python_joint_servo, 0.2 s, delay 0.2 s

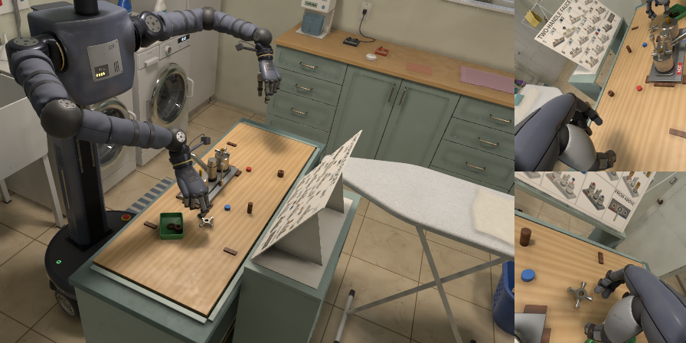R joints 86 25 -111 92 -134 69 -80, 603 -98 924, 0 0 -100, 96 -27 0, 46, tips 15 17 125, 24 77 126, 6 78 125, -10 40 66, -22 39 59. L joints 38 88 -35 102 103 -59 -24, 482 436 1075, 0 0 -100, -84 55 0, 27, tips 15 -17 125, 15 -76 126, 6 -43 74, -10 -40 66, -22 -39 59. Torso joints 762. Base. Camera 1205 -856 1774, -39 72 -58, 83 55 12
right.servo_j([1.510, 0.430, -1.930, 1.608, -2.340, 1.212, -1.402])
right.gripper.move(0.046)
right.move_thumb(0.015, 0.017, 0.125)
right.move_index(0.024, 0.077, 0.126)
right.move_middle(0.006, 0.078, 0.125)
right.move_ring(-0.010, 0.040, 0.066)
right.move_little(-0.022, 0.039, 0.059)
left.servo_j([0.659, 1.537, -0.611, 1.774, 1.803, -1.023, -0.420])
left.gripper.move(0.027)
left.move_thumb(0.015, -0.017, 0.125)
left.move_index(0.015, -0.076, 0.126)
left.move_middle(0.006, -0.043, 0.074)
left.move_ring(-0.010, -0.040, 0.066)
left.move_little(-0.022, -0.039, 0.059)
torso.move(0.762)
base.move(0.000, 0.000, 0.000)

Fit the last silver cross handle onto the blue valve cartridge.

right.servo_j([1.477, 0.297, -1.883, 1.430, -2.259, 1.400, -1.226])
right.gripper.move(0.048)
right.move_thumb(0.015, 0.015, 0.125)
right.move_index(0.024, 0.079, 0.126)
right.move_middle(0.006, 0.079, 0.125)
right.move_little(-0.021, 0.040, 0.059)
left.servo_j([0.658, 1.537, -0.612, 1.772, 1.805, -1.023, -0.422])
left.move_thumb(0.015, -0.018, 0.125)
left.move_middle(0.006, -0.043, 0.073)
left.move_little(-0.021, -0.039, 0.060)
